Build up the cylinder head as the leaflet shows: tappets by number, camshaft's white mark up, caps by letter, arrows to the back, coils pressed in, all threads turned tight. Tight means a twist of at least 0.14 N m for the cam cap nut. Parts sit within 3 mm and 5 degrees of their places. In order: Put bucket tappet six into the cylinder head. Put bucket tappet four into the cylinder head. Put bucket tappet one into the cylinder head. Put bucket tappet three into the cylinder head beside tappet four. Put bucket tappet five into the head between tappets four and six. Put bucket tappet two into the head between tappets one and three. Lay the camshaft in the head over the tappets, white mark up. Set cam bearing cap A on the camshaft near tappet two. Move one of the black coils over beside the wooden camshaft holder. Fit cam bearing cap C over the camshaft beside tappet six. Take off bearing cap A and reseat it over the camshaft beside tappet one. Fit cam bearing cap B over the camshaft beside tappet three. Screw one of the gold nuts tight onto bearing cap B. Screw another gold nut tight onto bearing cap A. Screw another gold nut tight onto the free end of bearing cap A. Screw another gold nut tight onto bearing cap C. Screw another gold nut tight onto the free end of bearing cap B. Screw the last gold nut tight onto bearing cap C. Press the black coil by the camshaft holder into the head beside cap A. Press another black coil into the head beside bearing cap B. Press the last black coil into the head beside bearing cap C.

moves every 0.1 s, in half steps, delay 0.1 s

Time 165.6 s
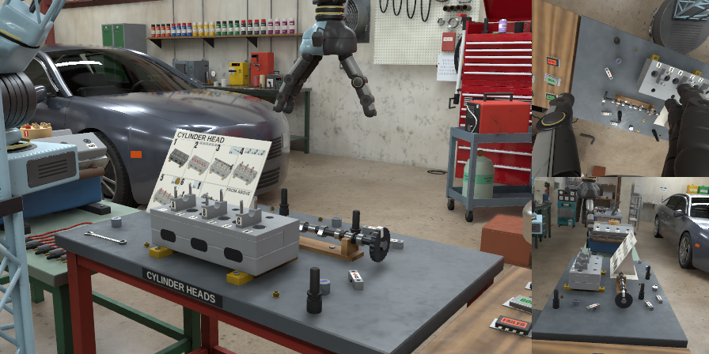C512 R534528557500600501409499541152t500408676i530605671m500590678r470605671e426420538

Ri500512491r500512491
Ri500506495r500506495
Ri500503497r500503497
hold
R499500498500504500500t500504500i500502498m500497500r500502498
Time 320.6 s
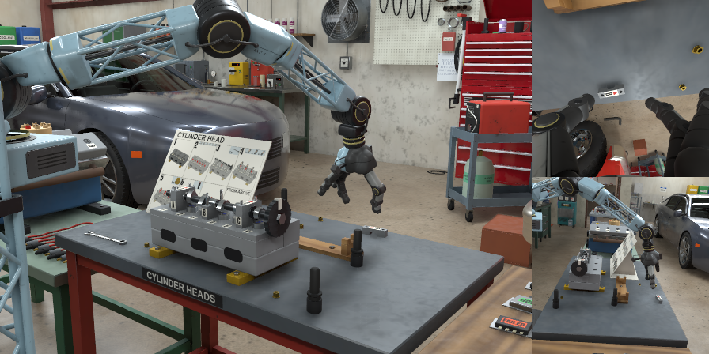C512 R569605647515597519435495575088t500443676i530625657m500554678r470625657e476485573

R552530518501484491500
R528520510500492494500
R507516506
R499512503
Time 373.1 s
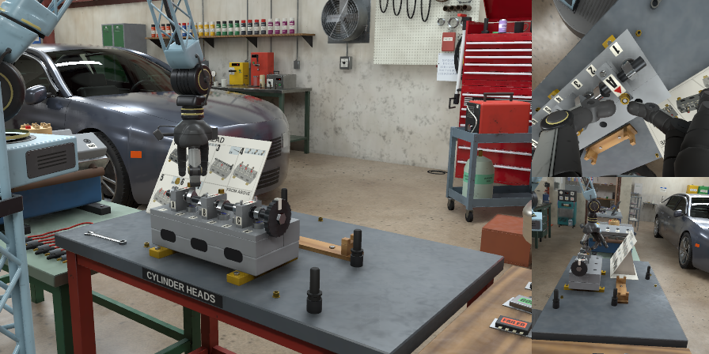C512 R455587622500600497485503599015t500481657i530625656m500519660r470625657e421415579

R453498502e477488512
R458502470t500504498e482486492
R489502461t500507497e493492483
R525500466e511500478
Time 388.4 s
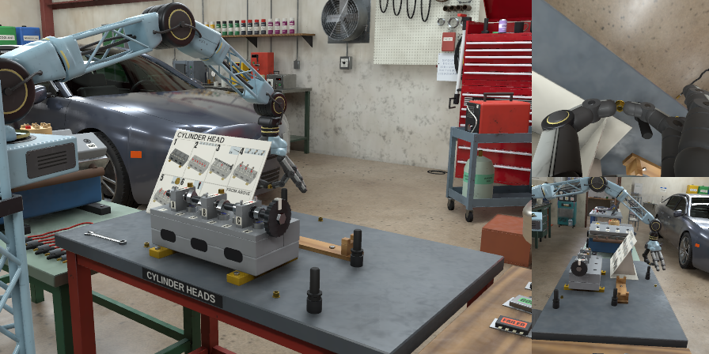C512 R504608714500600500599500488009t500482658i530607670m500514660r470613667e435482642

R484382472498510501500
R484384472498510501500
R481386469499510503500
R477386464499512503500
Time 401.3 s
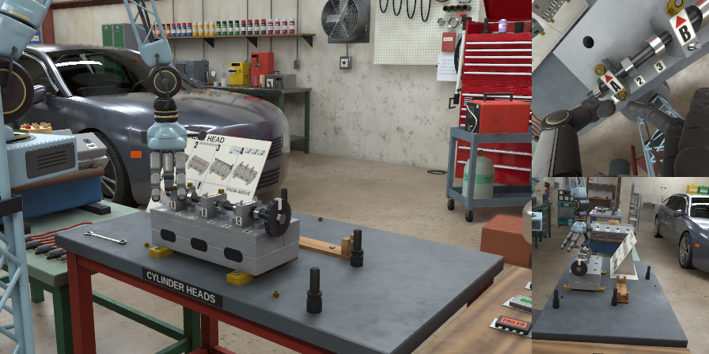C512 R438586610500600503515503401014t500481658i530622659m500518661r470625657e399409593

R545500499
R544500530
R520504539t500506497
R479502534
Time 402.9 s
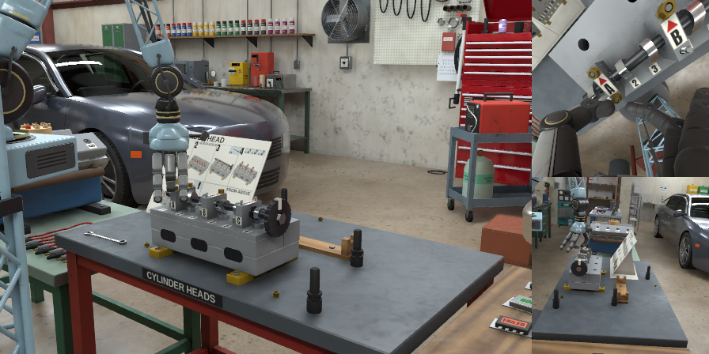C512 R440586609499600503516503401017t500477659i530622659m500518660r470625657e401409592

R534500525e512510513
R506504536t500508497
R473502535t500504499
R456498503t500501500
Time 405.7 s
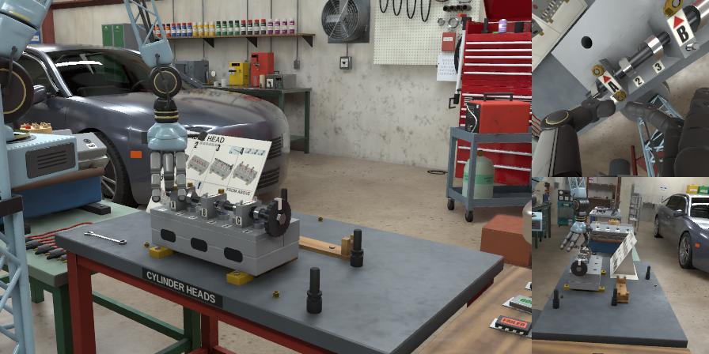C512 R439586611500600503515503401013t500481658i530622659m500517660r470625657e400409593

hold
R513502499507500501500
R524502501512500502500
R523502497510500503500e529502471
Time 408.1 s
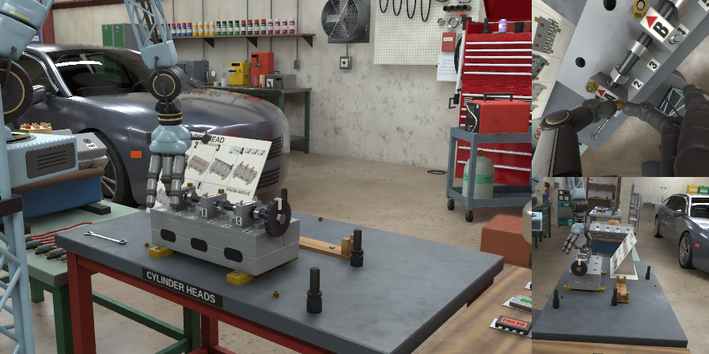C512 R442587611501600509484509402007t500482657i530607670m500513660r470608669e403409591

R499504498500532500500i500493504r500492504
R500504500501530502500
R500504500501520502500i500496502r500494503
Rr500494503
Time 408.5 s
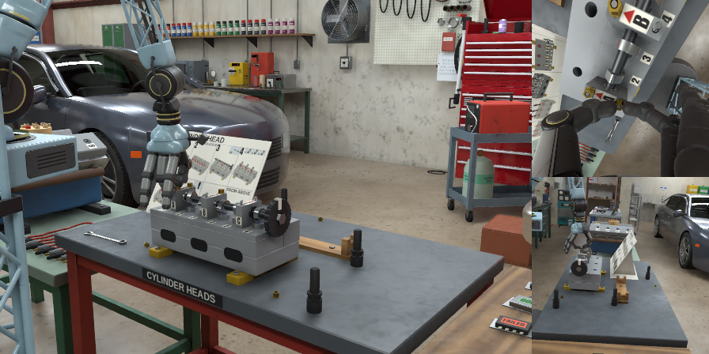C512 R442587611503600509465509407008t500482657i530600674m500513660r470600674e401409593

hold
R501506497i500498501
hold
Rt500519489m500471479
R501504497t500507497i500500499m500488494
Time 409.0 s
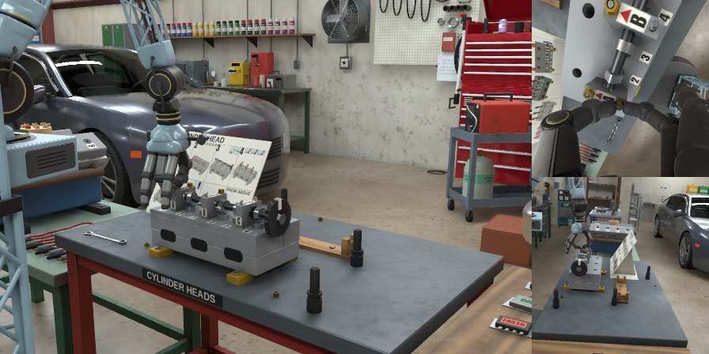C512 R442587611504600508463509407008t500482657i530597676m500513660r470595676e400409593

Rt500499500i500501499m500499500r500501500
Rm500501500
R502504499t500499500
Rt500499500m500501500
Rt500497500m500503500r500499500
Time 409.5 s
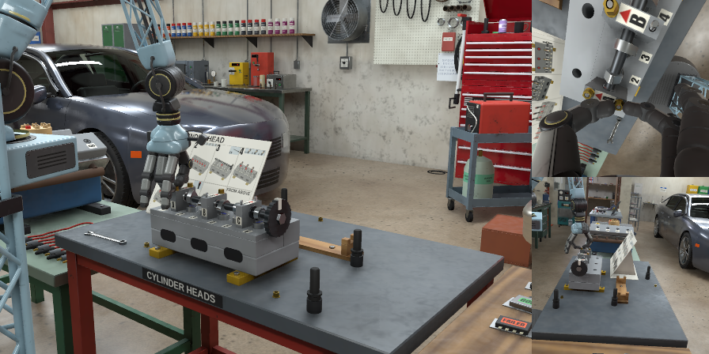C512 R442587611503600509463509408011t500480657i530598675m500514660r470596676e401409593

Rt500496500i500509495m500507500r500509495
Rt500496500i500518490m500508500r500516491
Ri500519488m500507501r500517490
Rt500500501i500515489m500503501r500516489
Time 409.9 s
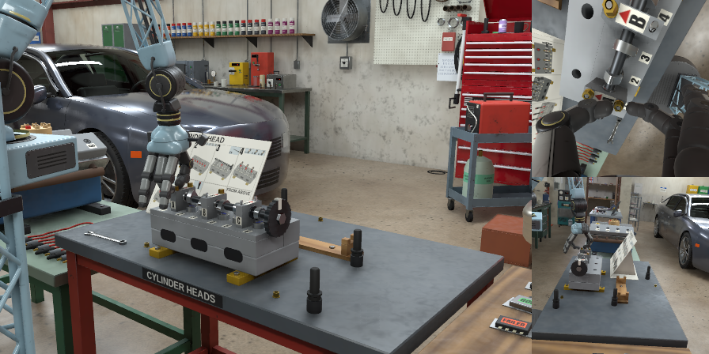C512 R442587611503600509463509408021t500476657i530611668m500520660r470607670e401409593

R500498500t500502500i500505495m500499500r500513490
R500496500i500506495r500511491
R500496500t500502500
Rm500499500
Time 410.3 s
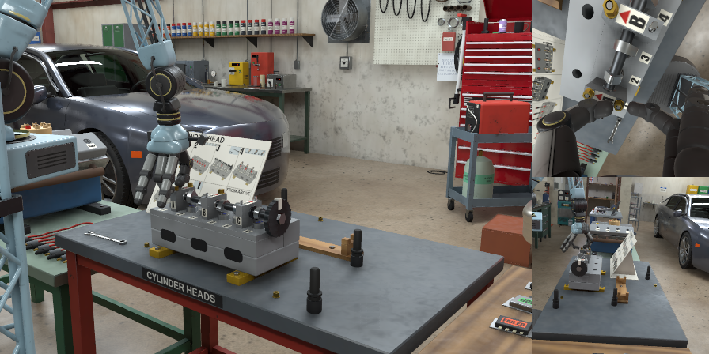C512 R442587611503600509463509408021t500477657i530616665m500521660r470621660e401409593

R500498500i500505496
Ri500505496
Ri500505496
Ri500504496
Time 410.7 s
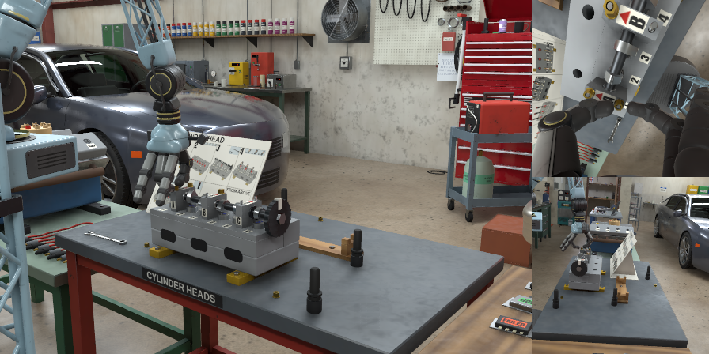C512 R442587611503600509463509408019t500478658i530621660m500520660r470624657e400409593

R501498497t500498500m500502500
R507478491500504500500
R520458479501508502500t500498500m500502500
R543456452502518504500
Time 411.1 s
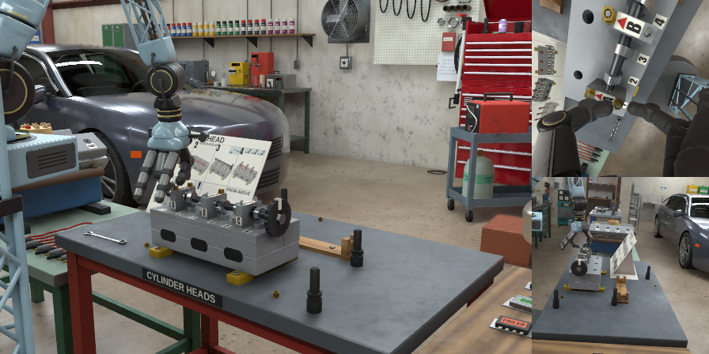C512 R443583609503600509461509408022t500476658i530624657m500522660r470624657e398408592

R569466427502526504500
R584474414502530506500
R583480412500532506500
R583486412500532506500e545512484
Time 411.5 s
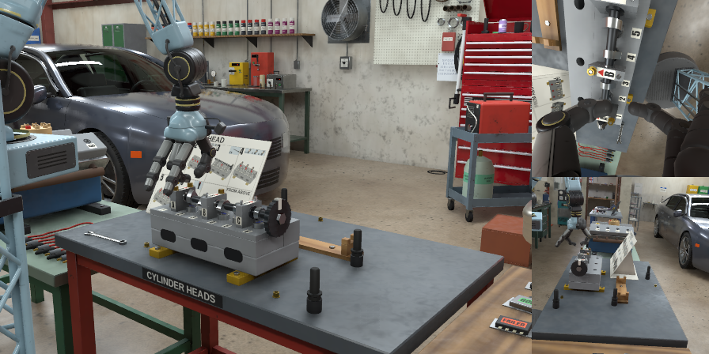C512 R458576594501599510444509418023t500476658i530625657m500522660r470624657e398406586

R585490412500532506500e552518485
R586494409500534506500e558524489
R585498412500534504500
R583500412500532504500
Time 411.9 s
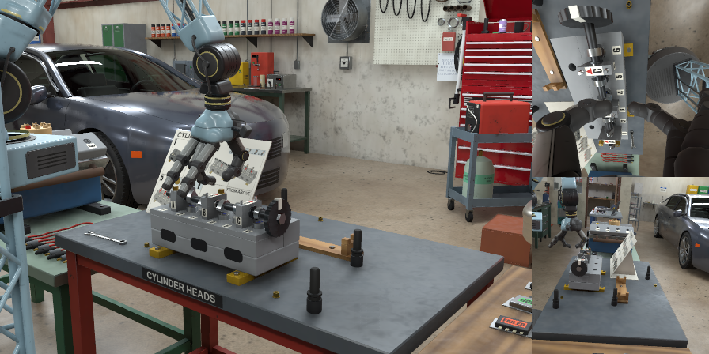C512 R476574574499599511425506435023t500476658i530625657m500522660r470624657e409410583

R582502410499532507500
R583514412499532507500
R580530416500530504500
R569556427499526503500
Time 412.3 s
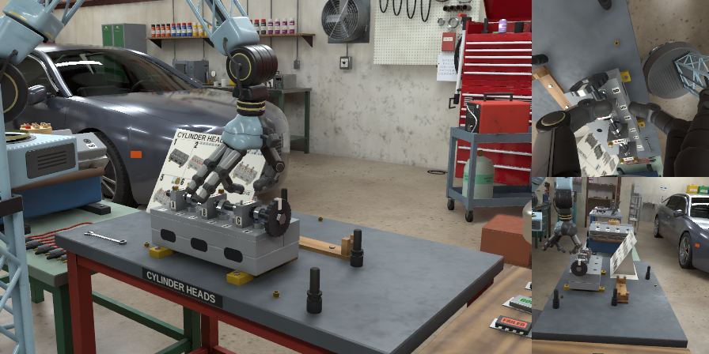C512 R494576555496599511411502454023t500476658i530625657m500522660r470624657e425418582

R556580441499522503500
R538604461501514502500
R523616478500508500500
R512616487499506498500e568572477
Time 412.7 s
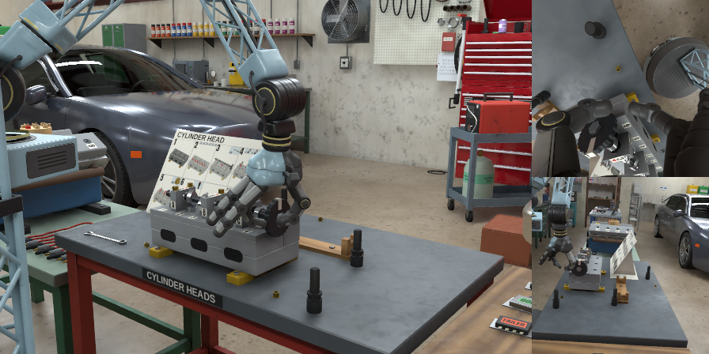C512 R505595543494599512406499467023t500476658i530625657m500522660r470624657e445434579

R507610495e559566476
R505590496499502498500e546556481
R504564498499502498500
R501538502
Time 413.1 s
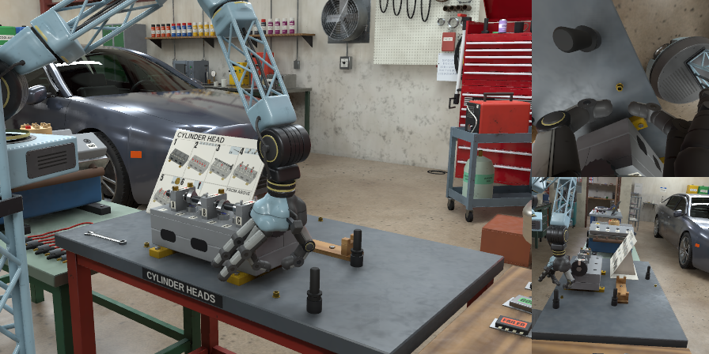C512 R506617541495599512405498470023t500476658i530625657m500522660r470624657e459450574

R498520501
R498510501
R500506500
R501504502
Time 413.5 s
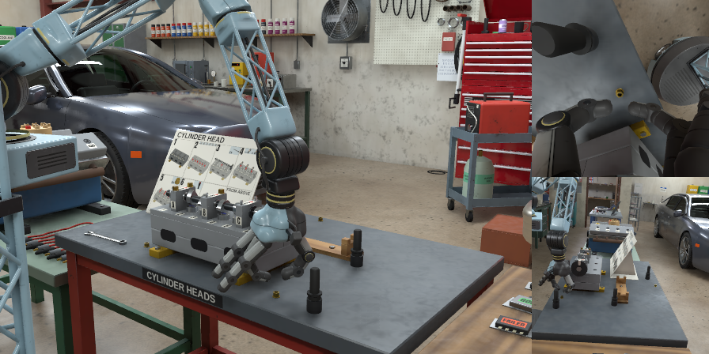C512 R506621542495599512405499470023t500476658i530625657m500522660r470624657e462453573

hold
hold
hold
R500510500500516500500
R498522501500534500500
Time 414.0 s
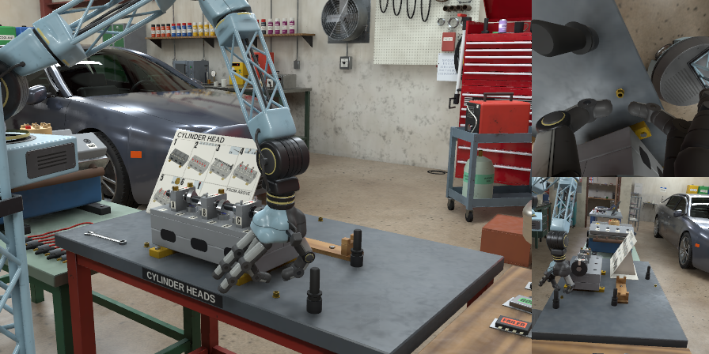C512 R507621542496599512405499470023t500476658i530625657m500522660r470624657e462454573

R499530503500546500500
R499530503500548500500
R499528503500536500500
R498524501500520500500
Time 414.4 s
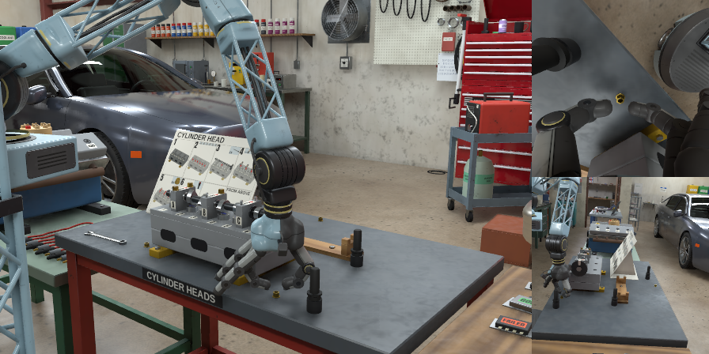C512 R507627542499599512400499500023t500476658i530625657m500522660r470624657e464458574

R500518500500508500500
R500512500
R500506500
R500504500500500500500t500499501
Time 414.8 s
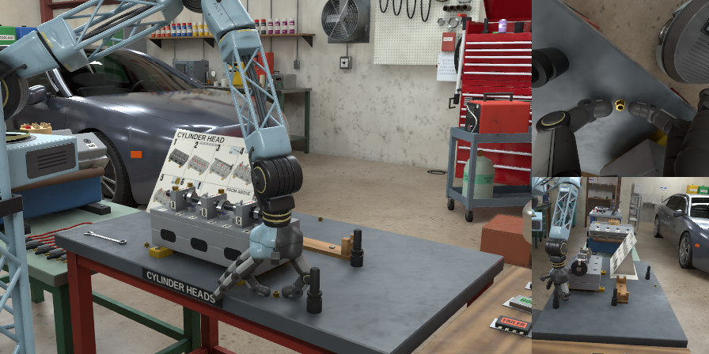C512 R507631542500599512400499510023t500476657i530625657m500522660r470624657e466461574

hold
R498504501m500501501
Rt500501501m500499501
Rt500504501m500496501
hold
R500504500t500504501m500496501
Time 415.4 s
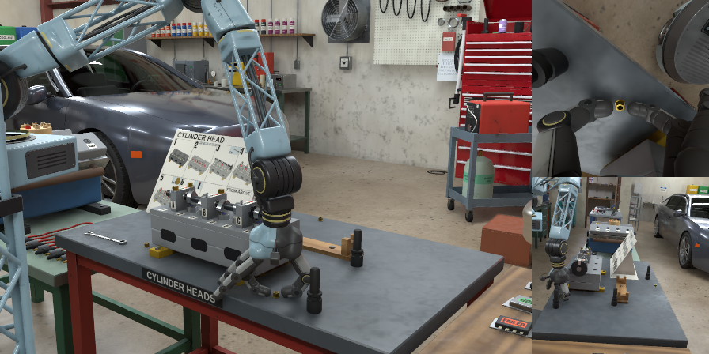C512 R506631542500599512401499510019t500478657i530625657m500520659r470624657e466461574

Rt500503501m500496501
Rm500496501
Rt500502501m500496501
Rt500498500m500500501
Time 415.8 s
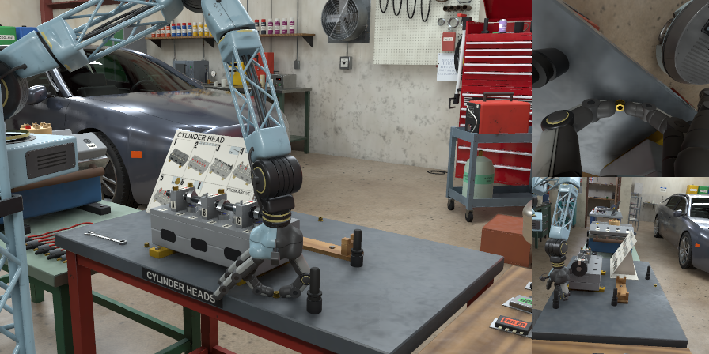C512 R507631542500599512401499510011t500481657i530625657m500515660r470624657e466461574

Rt500500499i500497503m500498499r500498502
Ri500493506r500493506
Rt500502500i500493506m500497499
R500498500i500492506r500492506
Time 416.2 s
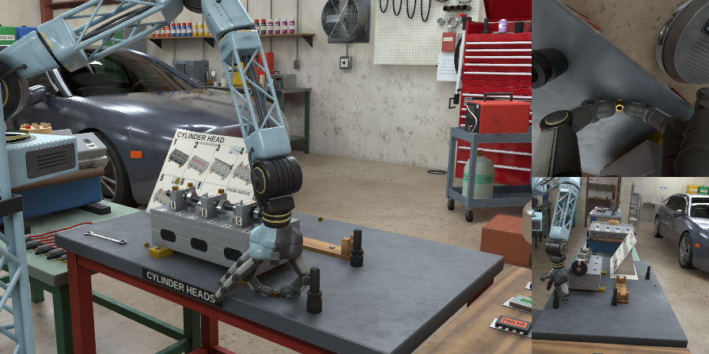C512 R507631542500599512401499510010t500481656i530622659m500514659r470622659e466461574

R498490501i500492506r500492506
R498484501i500492506r500492506
R500476500i500492505m500497499r500493505
R498460501500496500500
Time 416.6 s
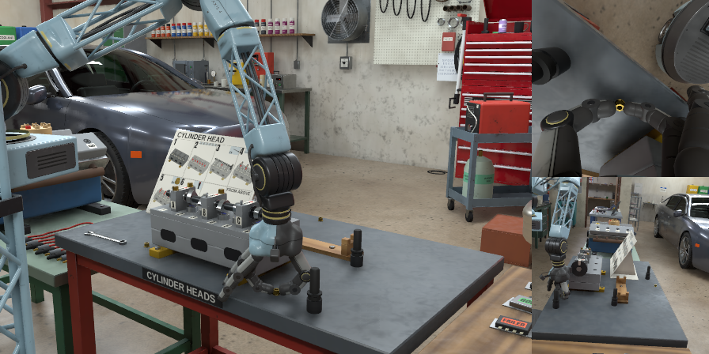C512 R506629542500599512401499510010t500481657i530613666m500514659r470612667e465459574

R495440504500494500500
R495416509500490500500t500502499i500498501
R494398511498484501500
R492388512497482499500
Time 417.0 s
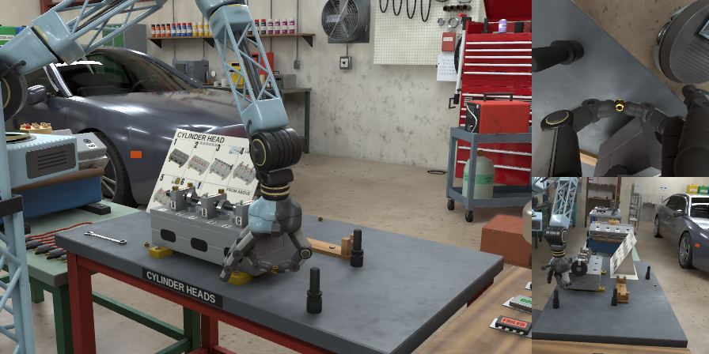C512 R506617543500599512400499506009t500481657i530607670m500514659r470608670e459450577

R492384512497480499500
R489386515498474501500
R486392523498464501500
R479408534496448500500
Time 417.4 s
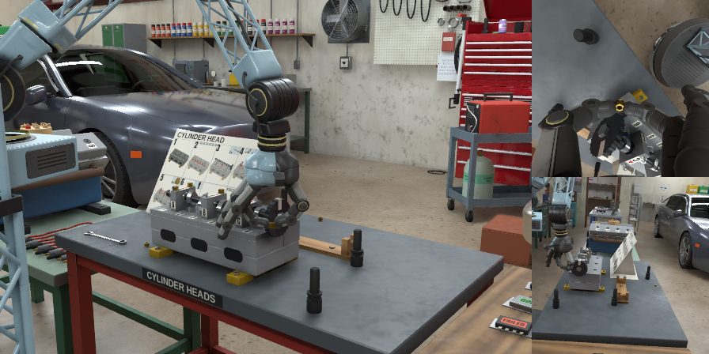C512 R504589546499599510401501486009t500481657i530606670m500514659r470608670e444434581

R474428543496434500500
R471458546496428502500
R473484545496428502500
R474496547499428503500
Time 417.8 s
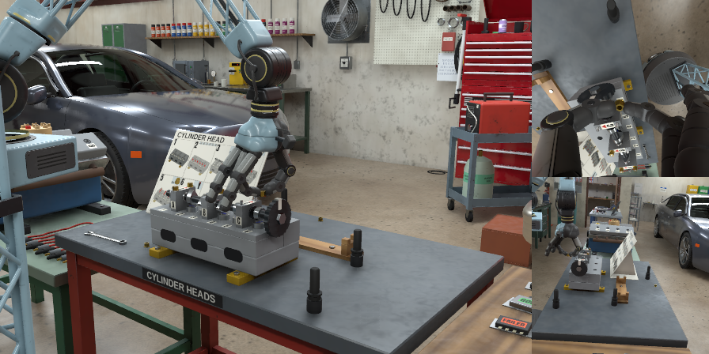C512 R498576555496600506419500441009t500481657i530606670m500514659r470608670e430422583

R472500548499428503500
R471502546499430503500
R471504546500430504500
R473508545502432506500e491492495
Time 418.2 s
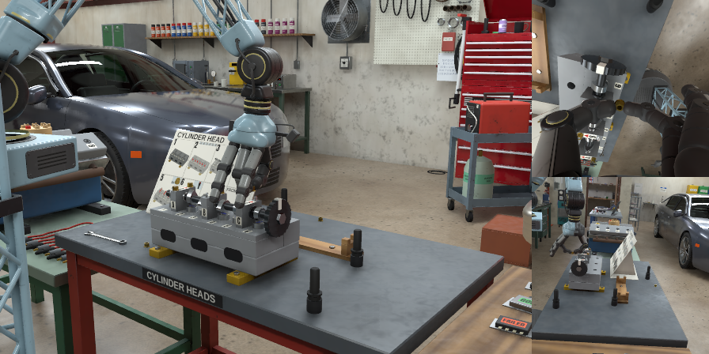C512 R492576565492600502461498408009t500481657i530606670m500514659r470608670e425419584

R476512542502438506500e496494495
R480514532502450504500
R485516526502464504500
R491516515501482502500
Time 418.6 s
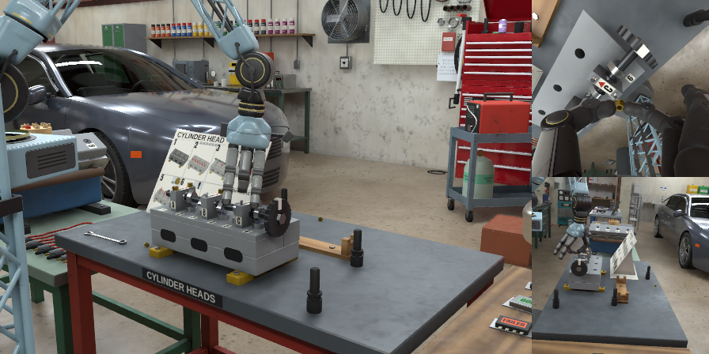C512 R487579574488599498503498400009t500481657i530606670m500514659r470608670e424418584

R497512503
R499510498502500499500
R500508500
R500506500
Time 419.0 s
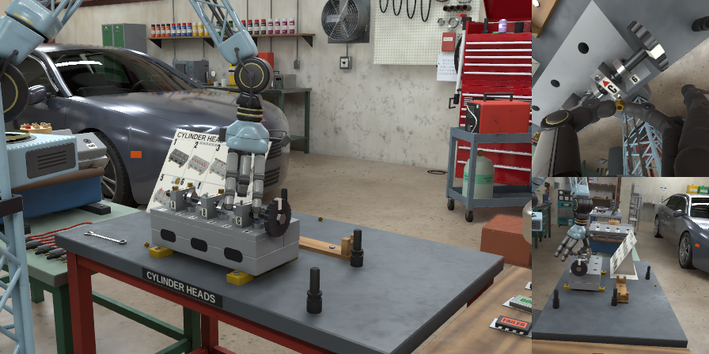C512 R486582575488599498508499400009t500481657i530606670m500514659r470608670e426420585

hold
hold
hold
hold
R499510498
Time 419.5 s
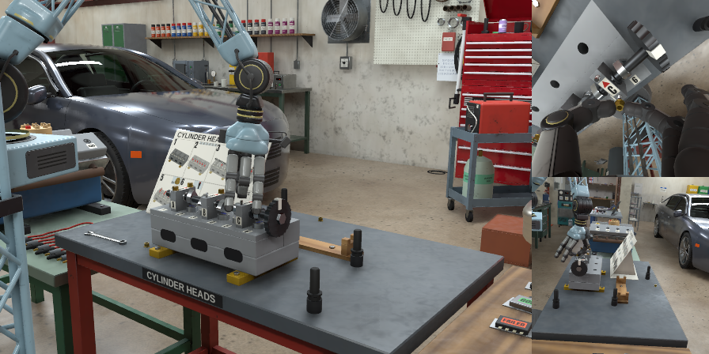C512 R486582575488599498508499400009t500481657i530606670m500514659r470608670e426420584

R499518498
R500518500
R500512500
R500508500
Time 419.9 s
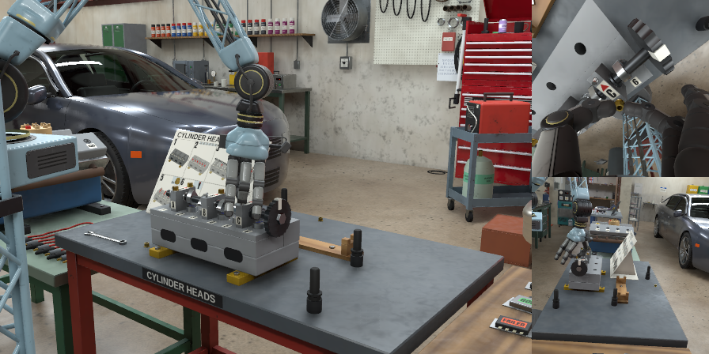C512 R486586574488599498508499400009t500481657i530606670m500514659r470608670e428421585

R500508500
hold
hold
hold
R523498493506500487500t500501500m500499500
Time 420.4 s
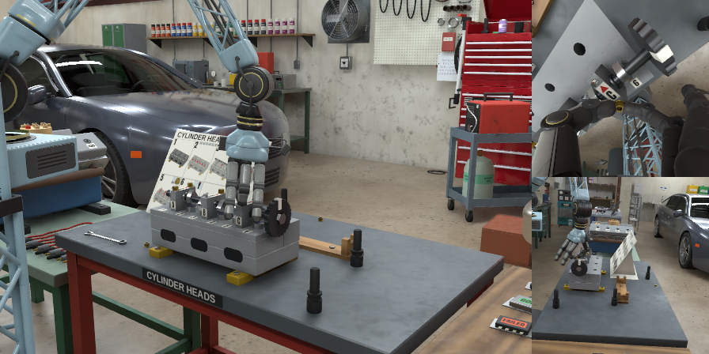C512 R486587575488599498508499400009t500481657i530606670m500514659r470608670e429422585

R538496493510500477500t500501500m500499500
R509494511508500482500t500500499m500501500
R466496533t500498500i500502499m500503500r500502499
R446498515501500497500t500499500i500510494m500504500r500509494
